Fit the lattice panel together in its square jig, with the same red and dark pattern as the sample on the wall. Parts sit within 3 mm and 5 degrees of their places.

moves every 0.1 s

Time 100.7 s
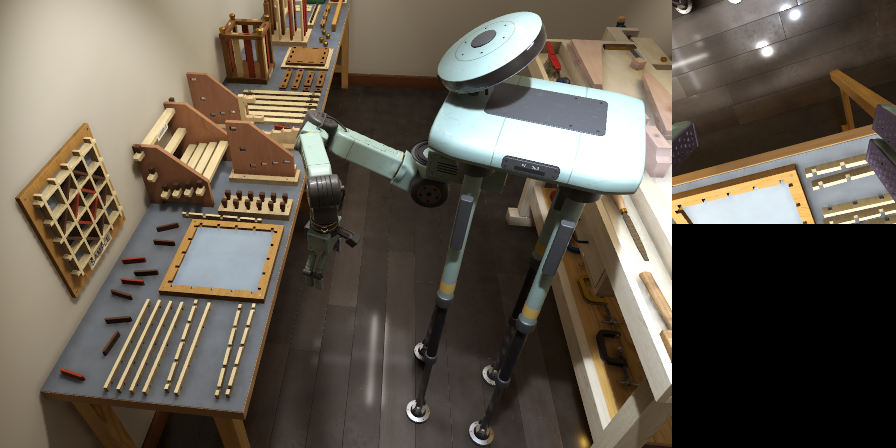C543 R489727463500600500459500409120e483684551

hold
B503502503
B512507511
B525514523
B537521534
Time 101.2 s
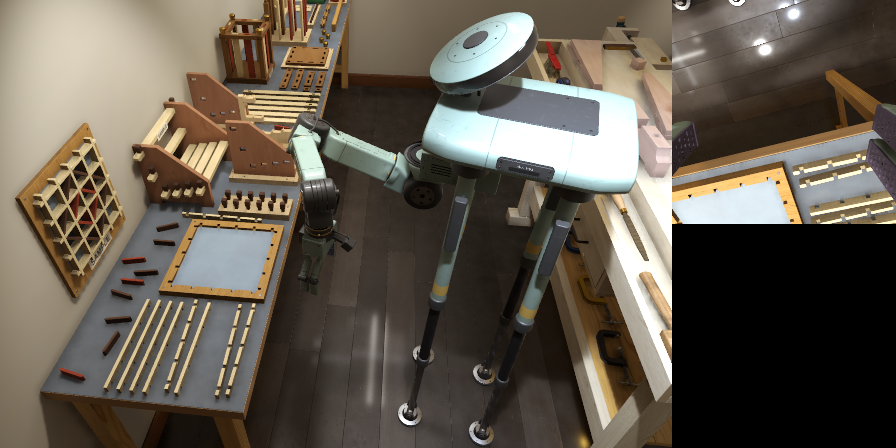C543 R485727457500600500463500407120e477684547

B547527543
B552531548
B556534552
B555533551
B552531548
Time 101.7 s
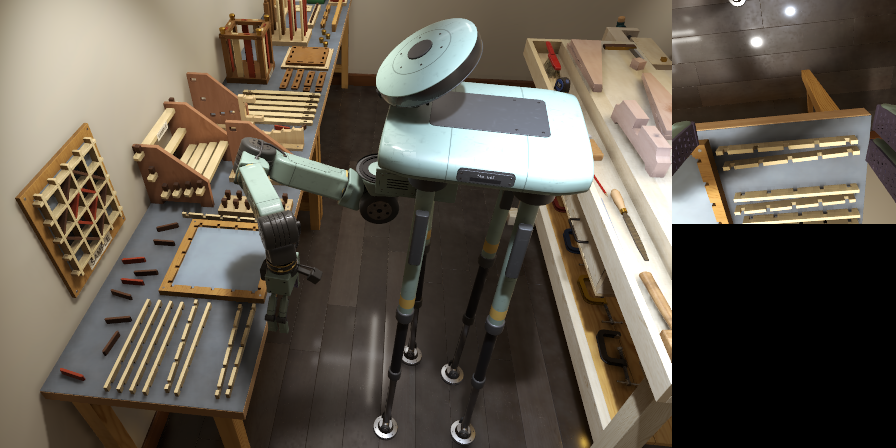C543 R465728430500600500480500402120e443684518

B544526541
B535521533
B524514523
B511507511
hold
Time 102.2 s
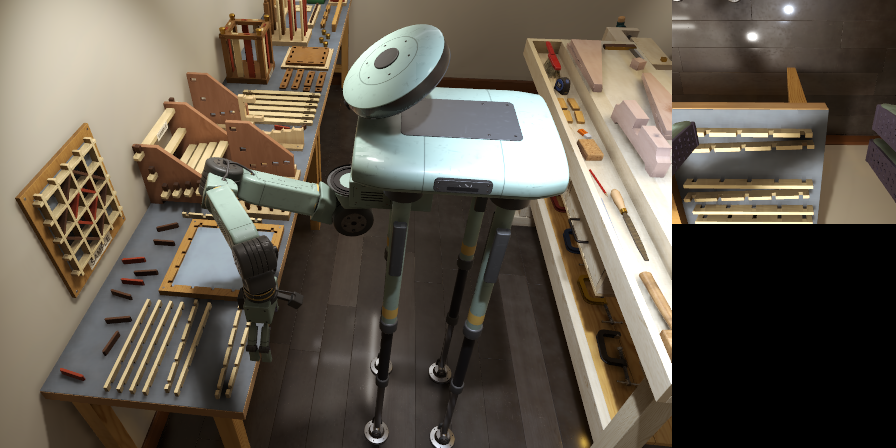C543 R458728414500600500489500401120e425684497

hold
hold
hold
hold
hold
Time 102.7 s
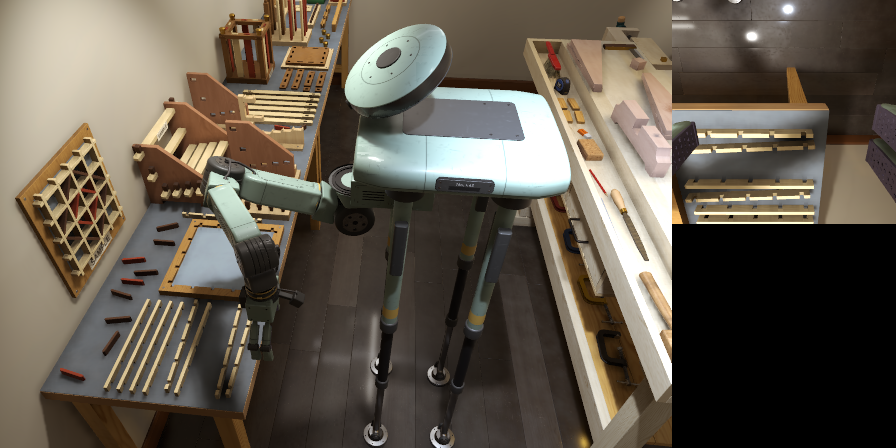C543 R459727415500600500488500401120e426684498

R494506506500508500460
R487512512500517500460
R481518518500525500460
R478520520500529500460
R476523522500532500460e494511529
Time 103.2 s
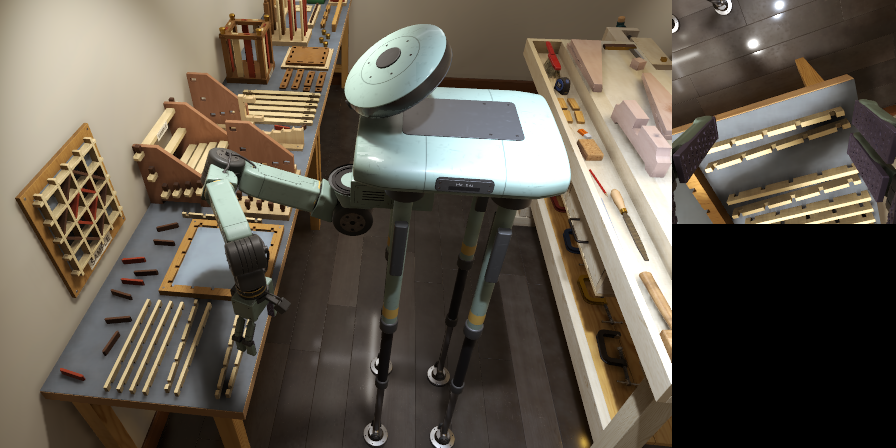C543 R452734421500600500458500409098e425684507

R476523522500532500460e492519527
R476523522500532500460e494517528
R475523522500532500460
R475523523500532500460
R476523523500532500460
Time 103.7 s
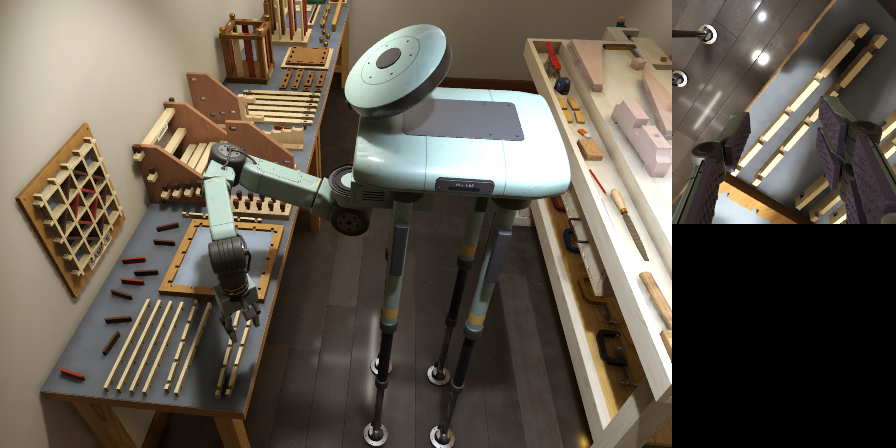C543 R438747434500600500413500451048e423691522

R476523522500532500466
R477522522500532500500
R478521520500529500500
R481520518500525500500
R486517512500518500500
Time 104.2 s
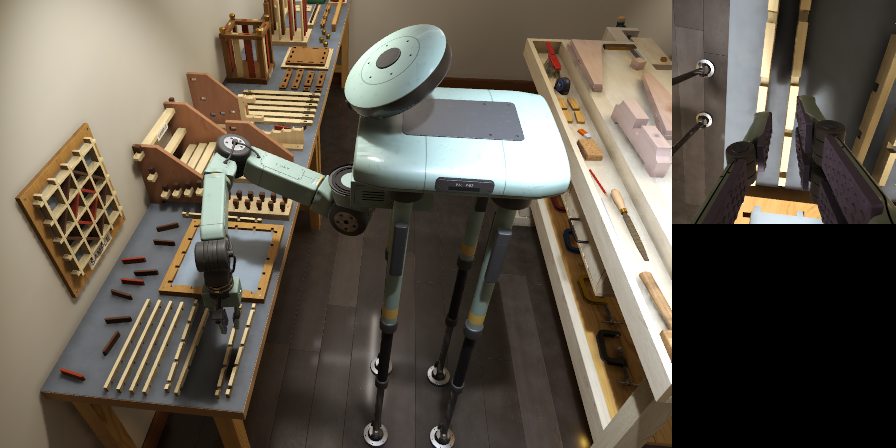C543 R427758444500600500400500500018e425692534

R492514507501511501500
R497508503
R499503501500501500500
hold
hold
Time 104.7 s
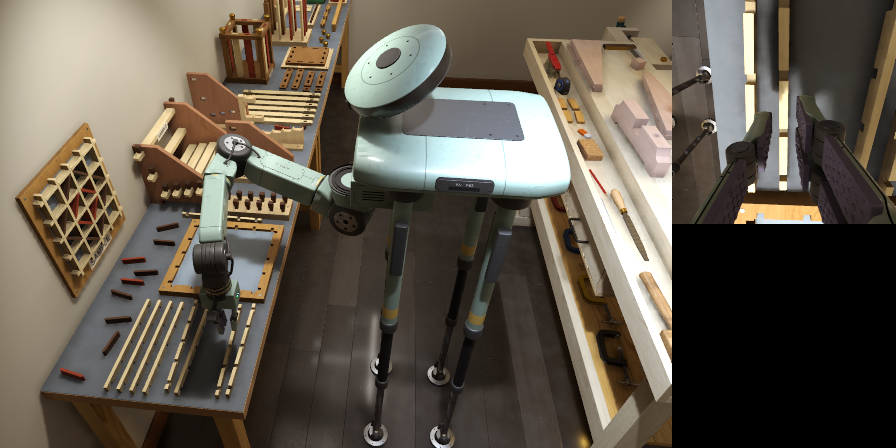C543 R426761446500600500400500507018e425693536

R501508500
R501516501
R500523501
R500523500
R500520500
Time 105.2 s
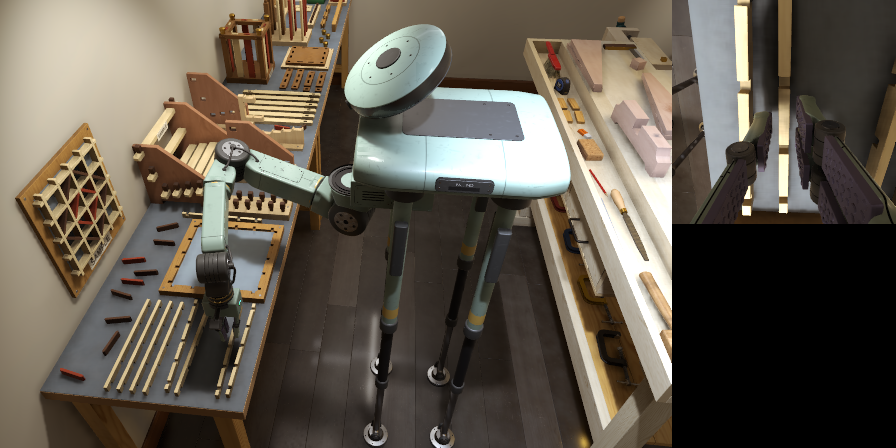C543 R426770446500600500400500506018e424697536

R500514500
R500507500
hold
hold
hold
R500500500500500501482
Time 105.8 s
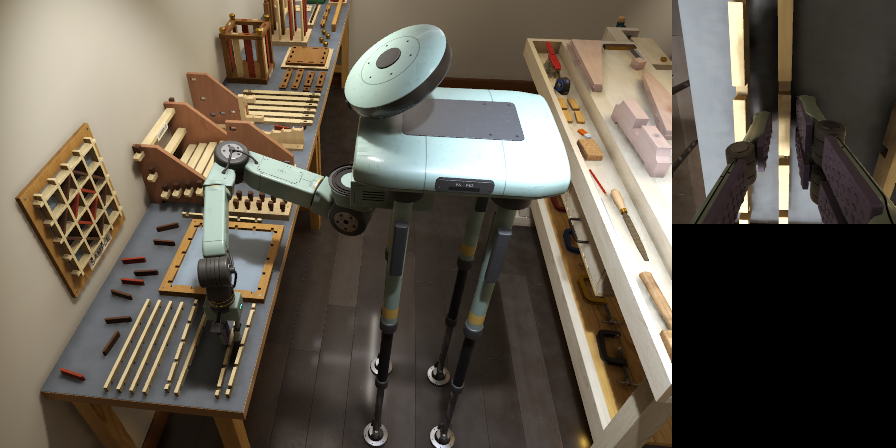C543 R426773446500600500400500506018e423699535

hold
R500500500500500500500
hold
hold
hold
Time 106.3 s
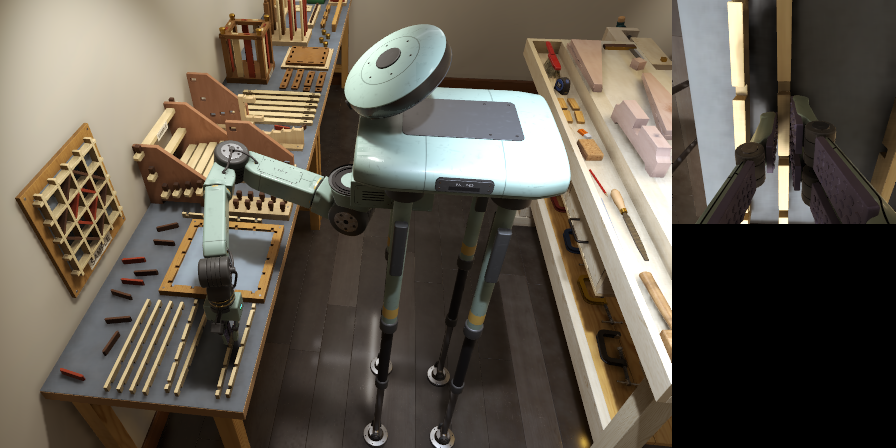C543 R426773446500600500400500507008e423698535

R500490501
R500474502
R497467515
R493474537500501500500
R489485556
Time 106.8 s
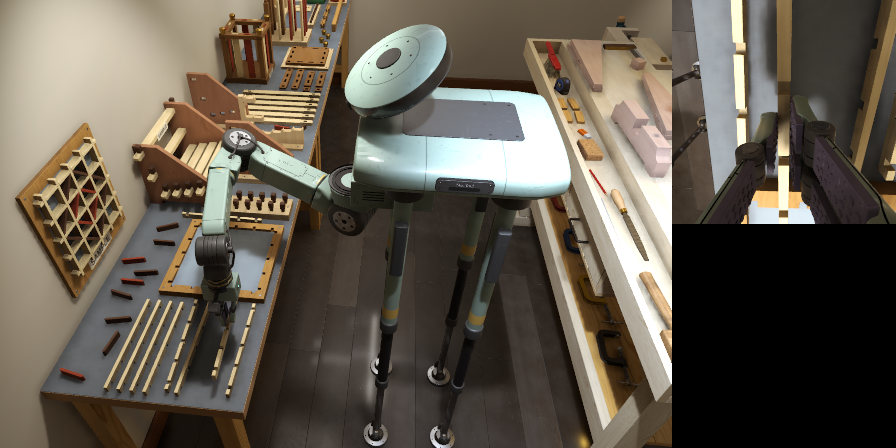C543 R424762456499600500400499507008e427694543

R487494564
R487499566501501500500
R487500566501502500500
R487500566
R487500565
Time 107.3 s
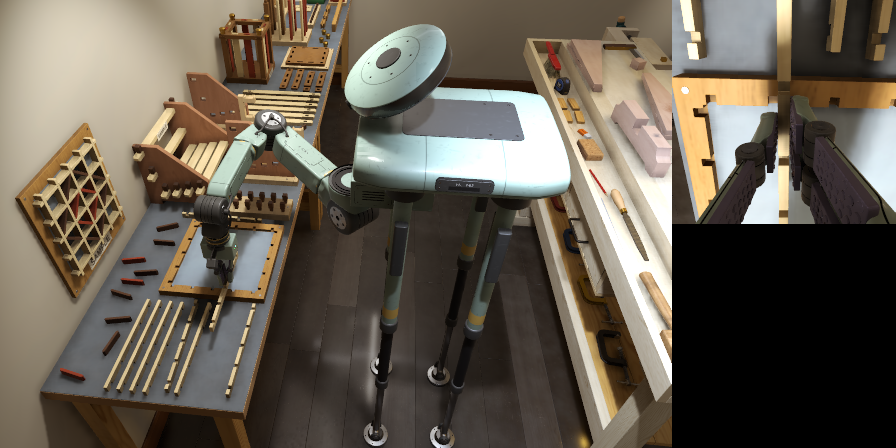C543 R418761486499600499400499509008e446696572

R487501566501501500500
R488500565e543512535
R488500562501501500500
R489501557501501500500
R491504545
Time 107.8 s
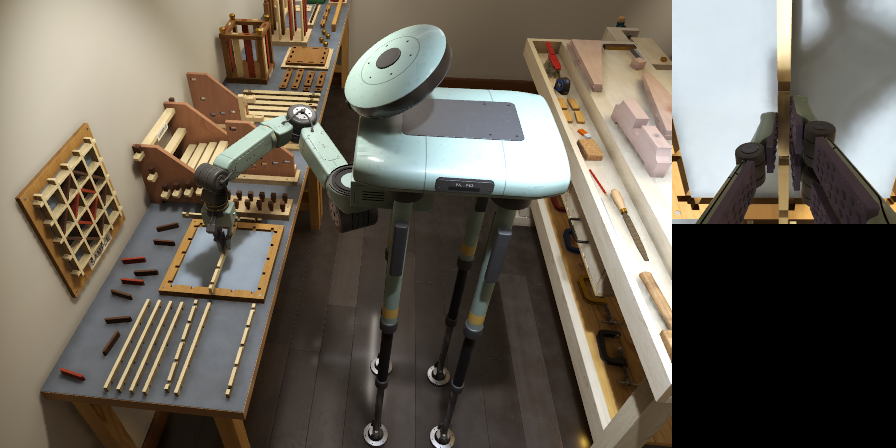C543 R412761521499600499401500511008e468702590

R494507529
R496508515
R499504505
R500501501
hold
hold
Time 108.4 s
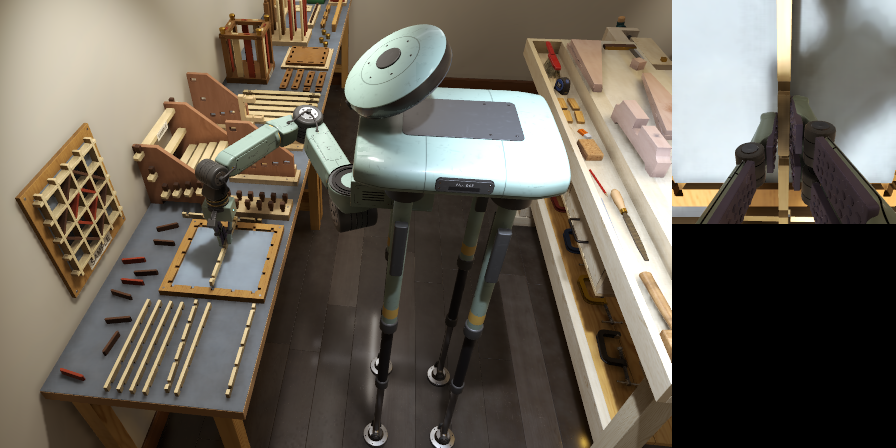C543 R410763527499600500401499511008e473704593

R499505501
R498510502500501499500
R498513501
R499511500
R501506500
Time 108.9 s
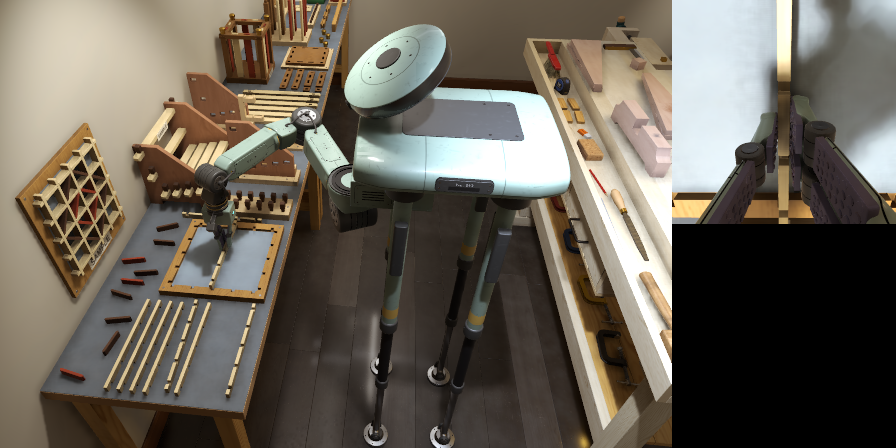C543 R410767527500600500401500512008e472706593

R503502500
R503503498
R502503496
R499503497
R497502498499500500500
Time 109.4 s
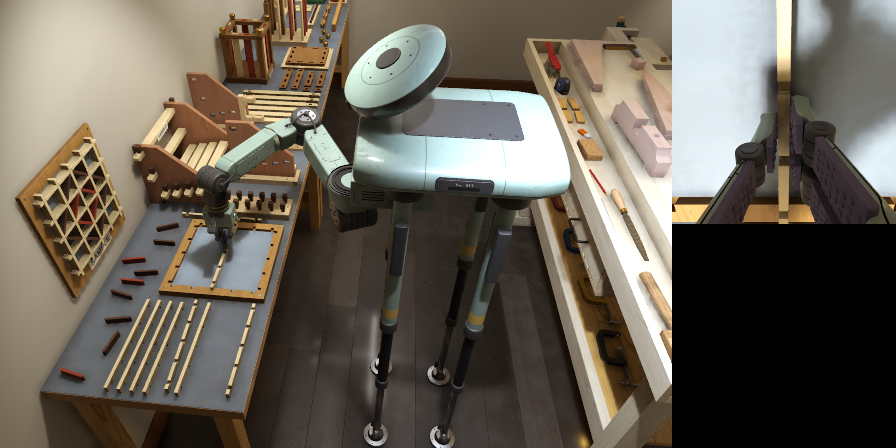C543 R410768526500600501401500512008e471706593

R498503499
R499504499
R499505499
R499504499
R499503499
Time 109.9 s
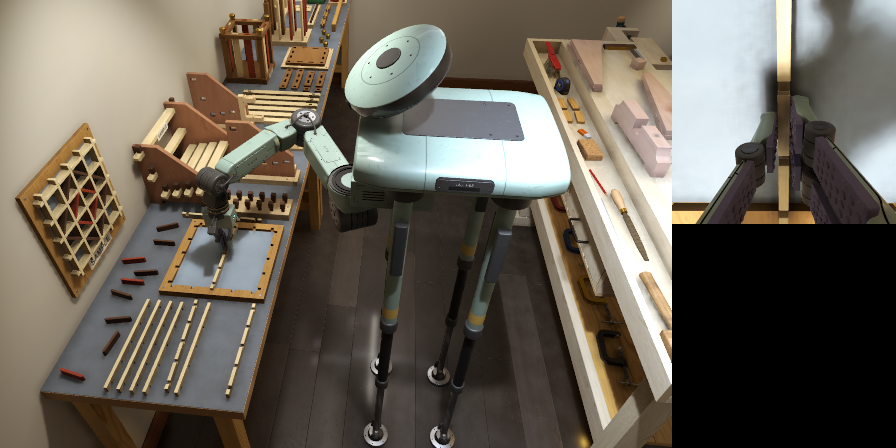C543 R410770527500600500401500511008e472707593

hold
hold
R500500500500500500500
hold
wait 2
R500500500500500500510
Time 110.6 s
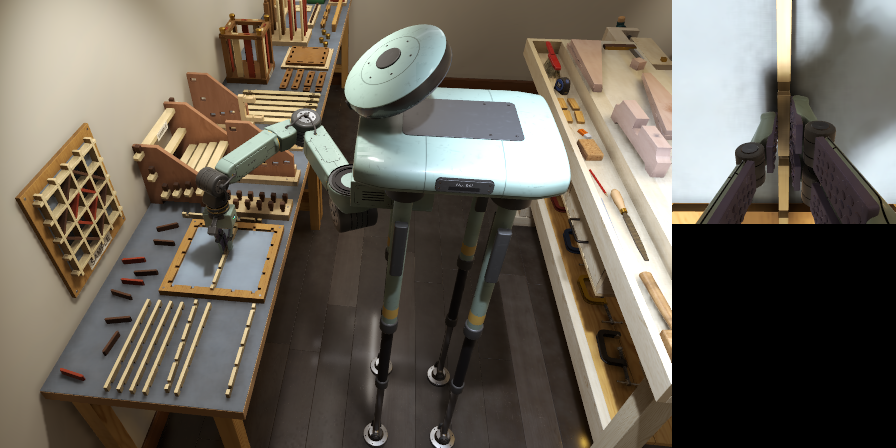C543 R410770527500600500401500511008e472707593

hold
hold
hold
R499496498
R498484494
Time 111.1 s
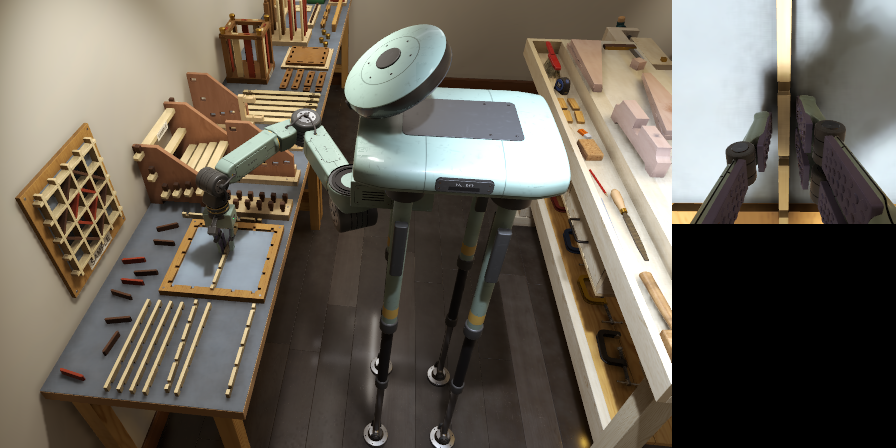C543 R410770526500600500401500511018e471707593

R496477483
R493482463
R489491447500499500500
R487498440500498500500
R487500440
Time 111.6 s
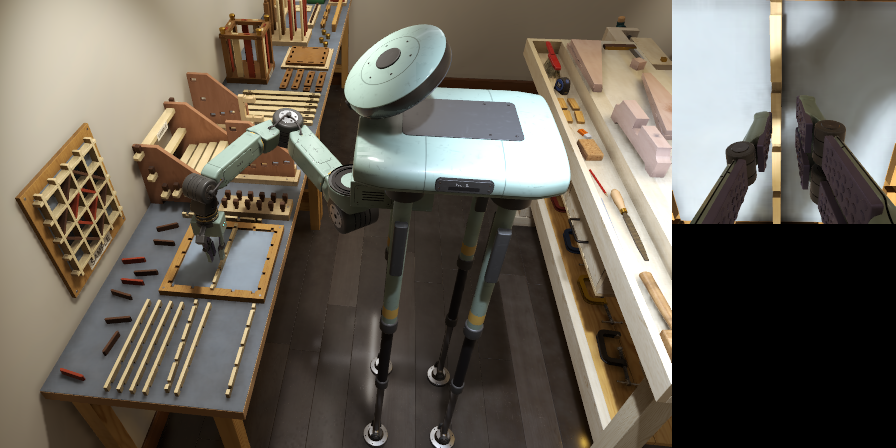C543 R406762510500600500401500511018e455701582

R488500439
R488500439500499501500
R488500439
R488500440499499500500
R488500441499499500500
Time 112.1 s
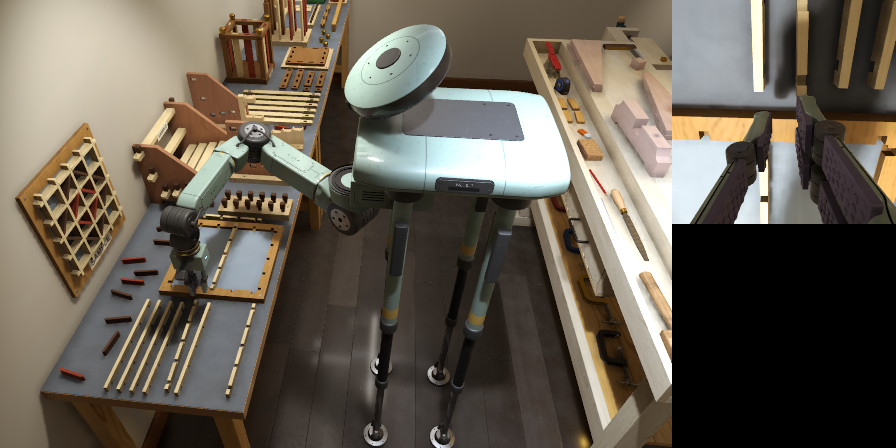C543 R399762475500600500400500509018e434699559

R488500442
R489501446500498501500
R491503457
R494507473
R496508486
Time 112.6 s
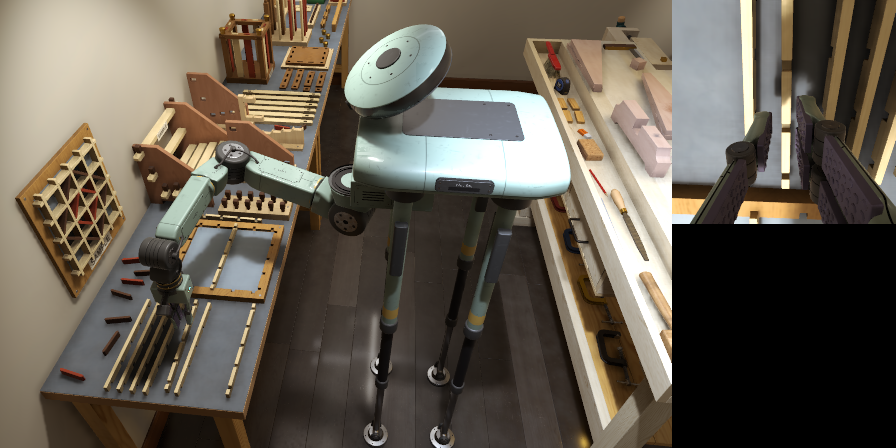C543 R394764451500600501400500506018e423700537

R498506495
hold
hold
R500508501
R500517500
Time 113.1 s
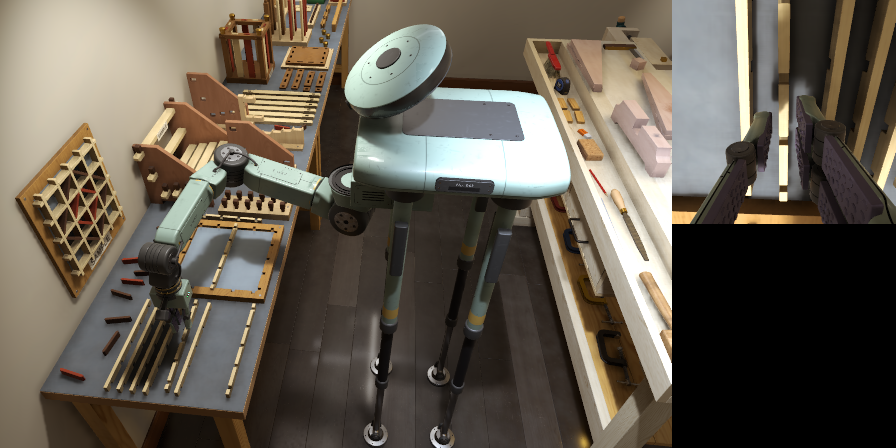C543 R394766450500600500400500506018e422701536

R500519500
R500515500
R500508500
hold
hold
hold
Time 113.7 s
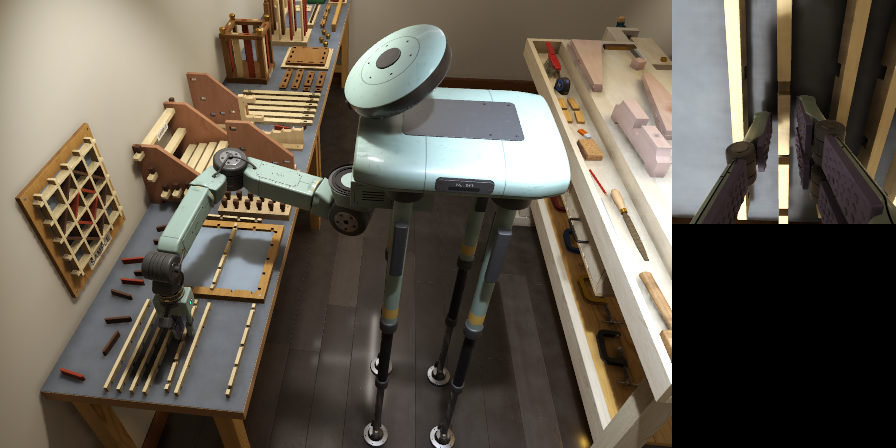C543 R394773450500600500400500506018e422704536

R500500500499500500482
hold
hold
hold
hold
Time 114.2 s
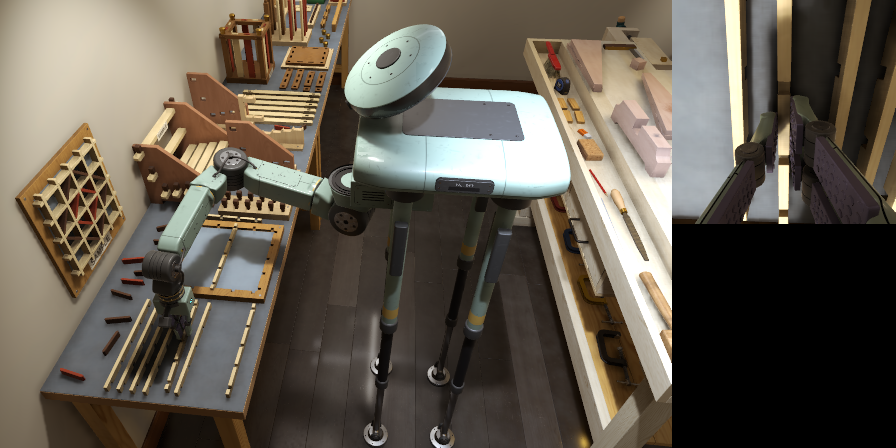C543 R394773450500600499400500506009e422705536

hold
R500491501
R500476501
R500468514
R500472536
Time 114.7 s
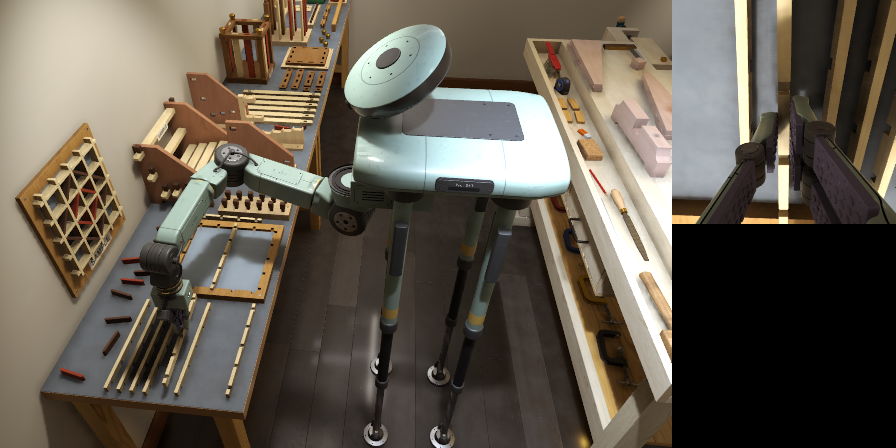C543 R394765452499600500400500506008e423701538

R500484554500501500500
R501493563e524500551
R501499564501501499500
R501500565501502499500
R501500564
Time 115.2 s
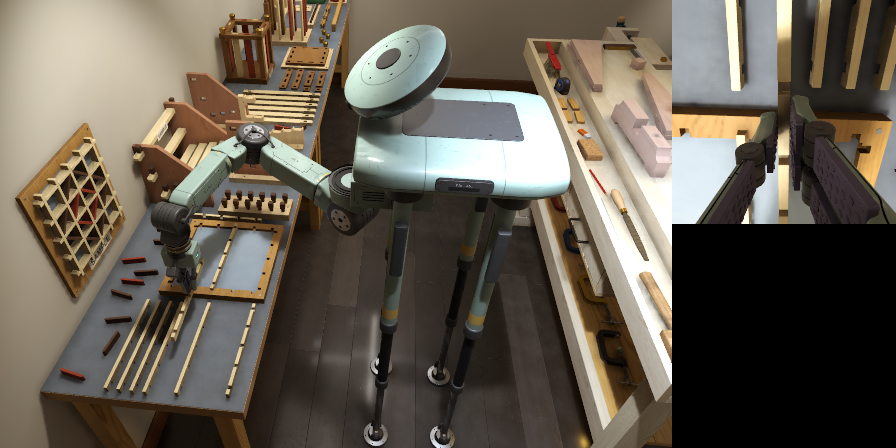C543 R394760479499600499400499508008e436700563

R501500565
R501501565501501499500
R501501565
R501501561501501500500
R500501557
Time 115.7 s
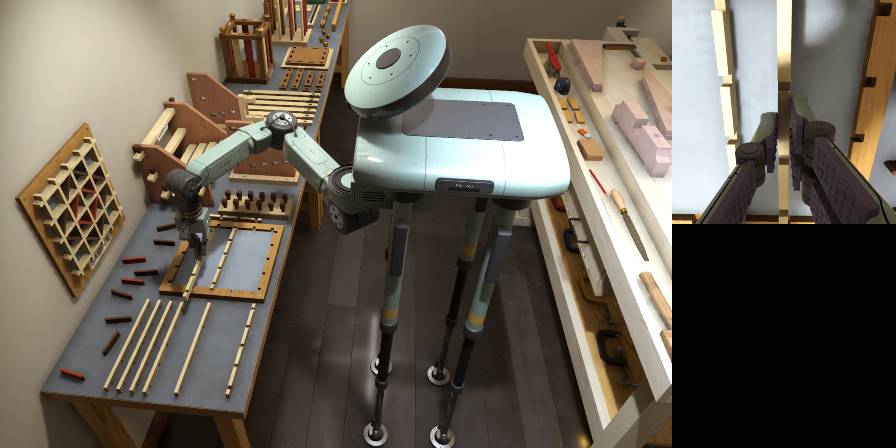C543 R395761515500600500401500510008e456702583

R500504544500501500500
R500507527
R500507513
R500504505
hold
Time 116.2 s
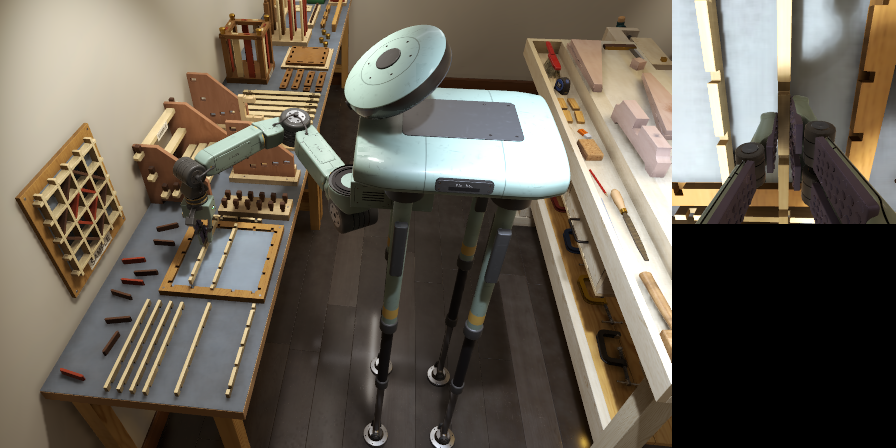C543 R395763529500600500401500511008e464704588

hold
hold
R499505500
R498511501500501500500
R498513501
R500511500
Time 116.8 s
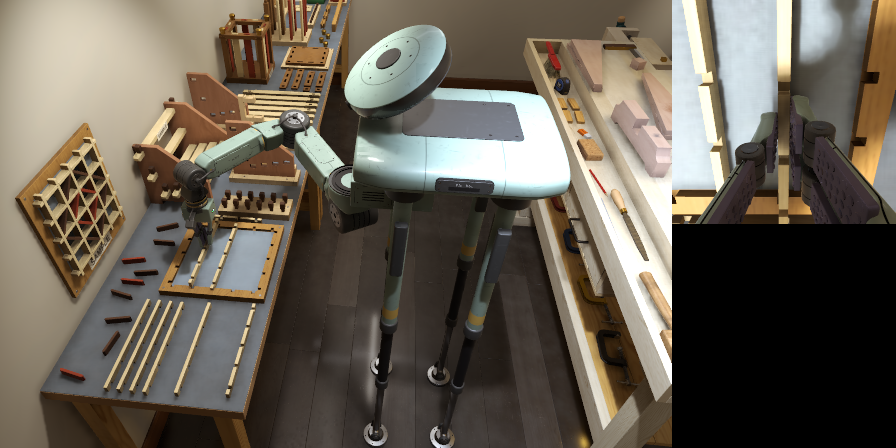C543 R395767529500600500401500512008e463705588

R502506499
R504504499
R503504498
R502504496
R499504496
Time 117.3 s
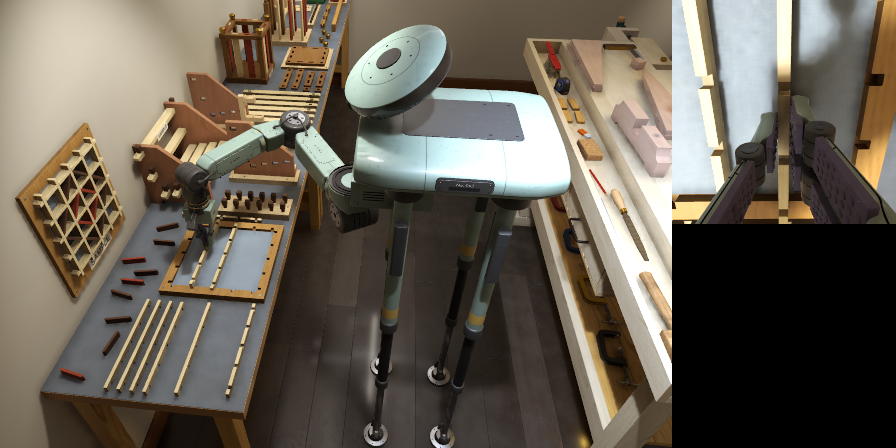C543 R395767529499600500401499512008e463706589

R497504498
R498504500
R499504500
R499505500
R499504499
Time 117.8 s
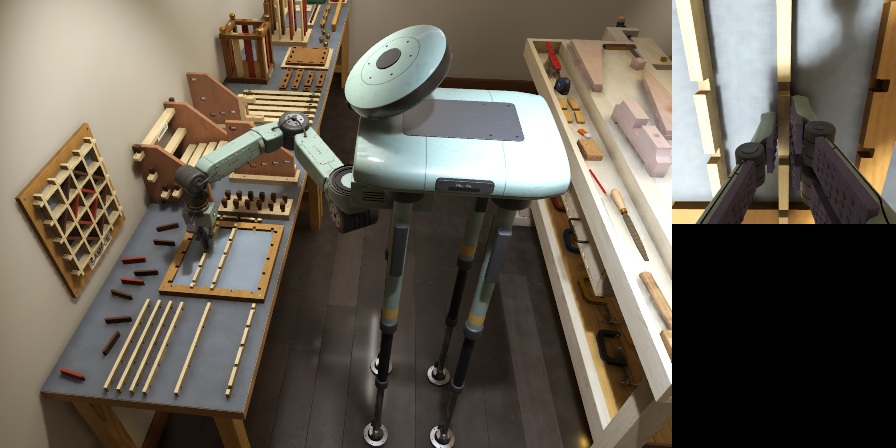C543 R395769528500600500401500511008e463707588

R499503499
hold
hold
R500500500500500500500
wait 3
R499500500500500500510
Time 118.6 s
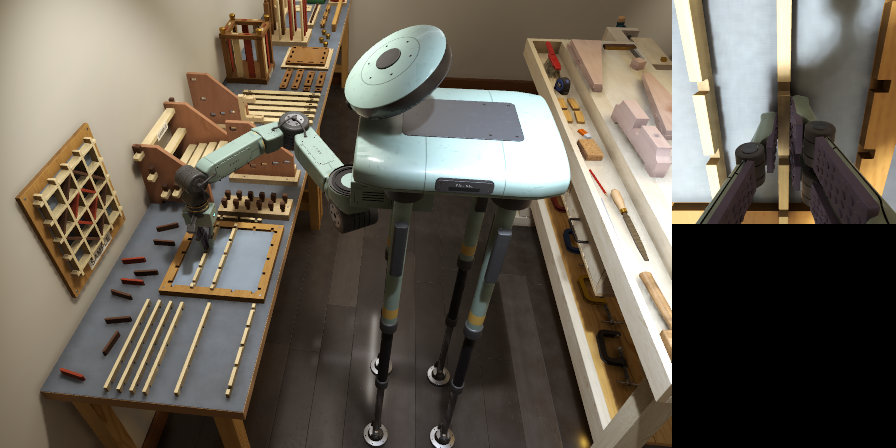C543 R395770528500600500401500511008e463707588

hold
hold
hold
R501496498
R503485494
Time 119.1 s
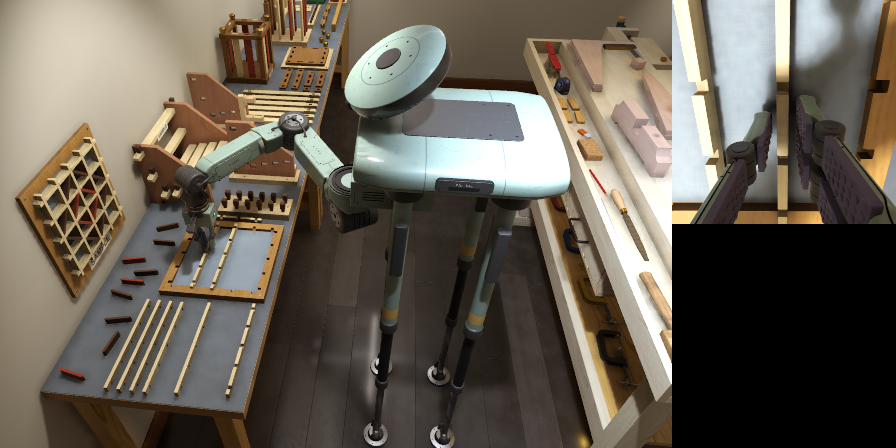C543 R395769528500600500401500511018e463707588

R507478484
R515482466
R523493452
R527498445
R527500444500500500500
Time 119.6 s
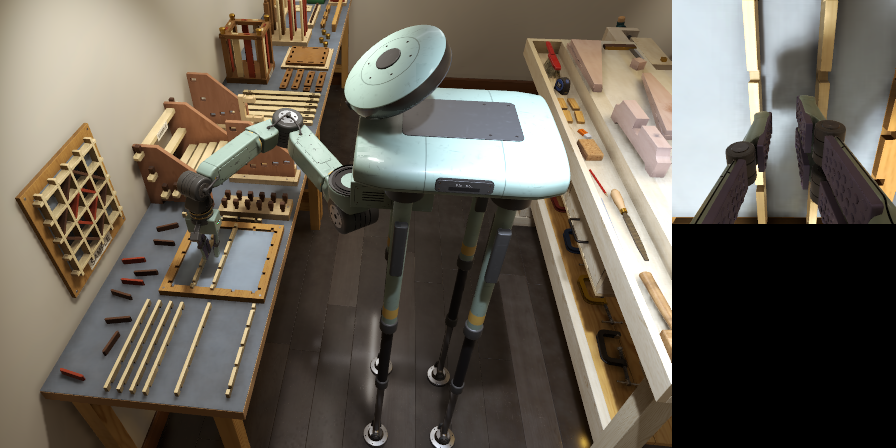C543 R403763510500600500401500511018e457701583

R527500444
R527500444
R527500444
R527500444
R527500444
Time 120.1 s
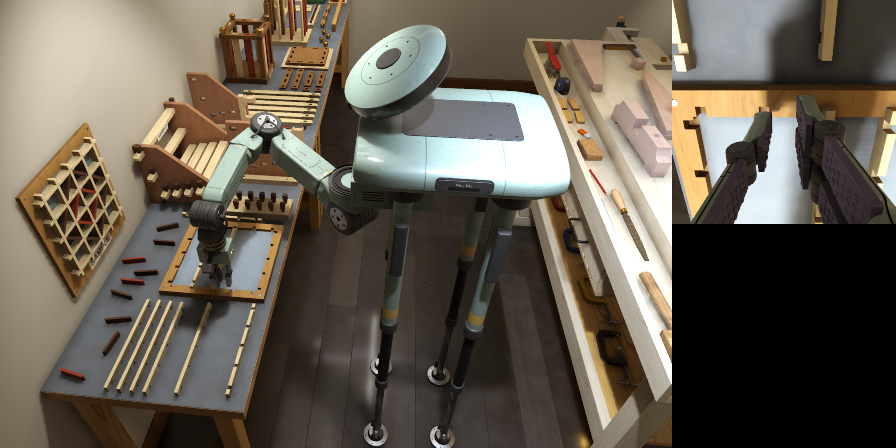C543 R416763484500600500401500511018e441696568

R527500445
R527500445
R526500446
R523501451
R519504460
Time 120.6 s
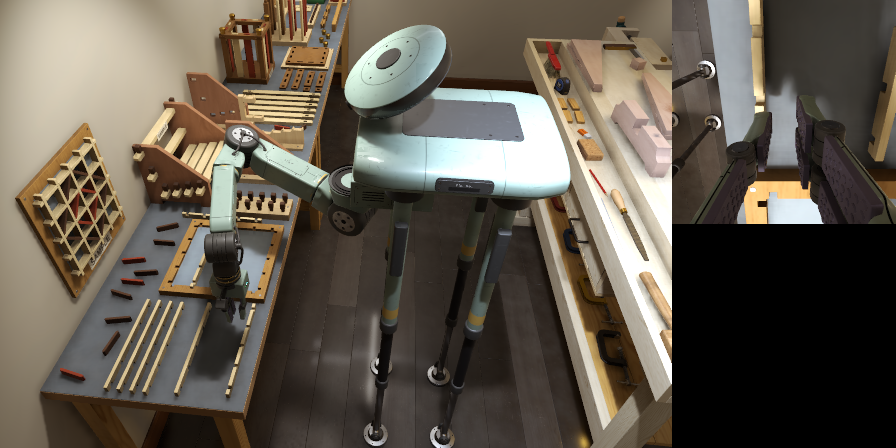C543 R429763456500600501401500511018e428692543

R512507474
R506508488
R502505496
hold
hold
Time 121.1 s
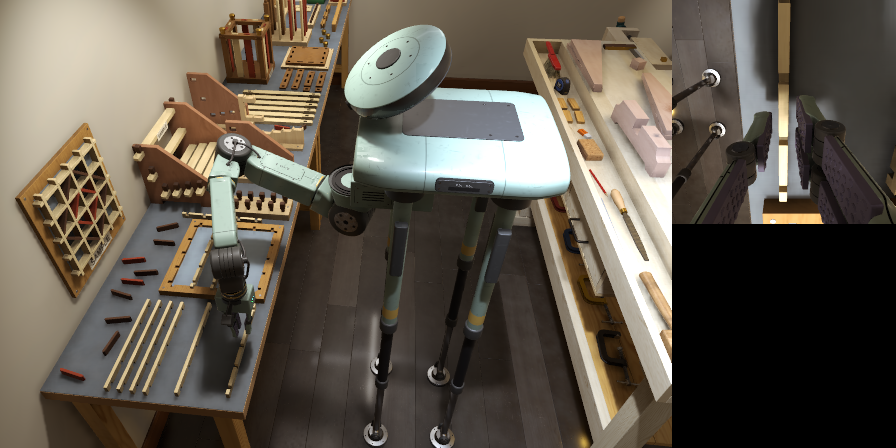C543 R434765446500600500401500511018e425693535

hold
R500508500
R500517500
R501519500
R500514500
R500508500
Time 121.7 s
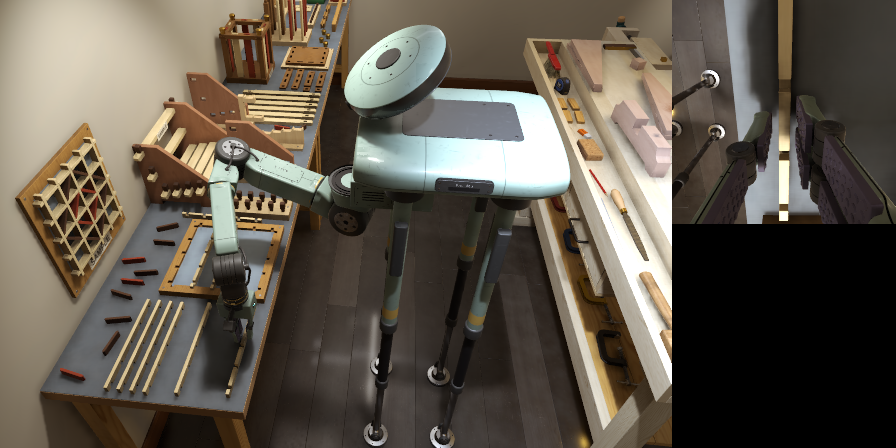C543 R434772446500600500401500511018e424696535

hold
hold
hold
R500500500500500500482
hold
hold
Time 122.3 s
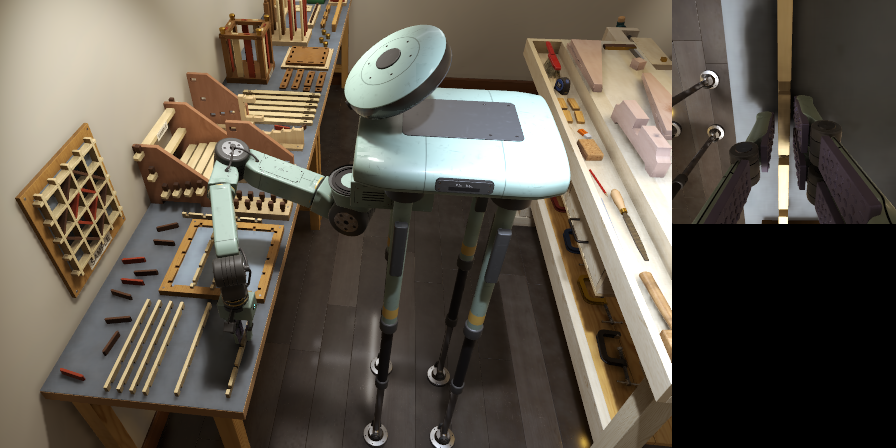C543 R434773446500600500401500511011e424696535

hold
hold
hold
R500491500
R500475501
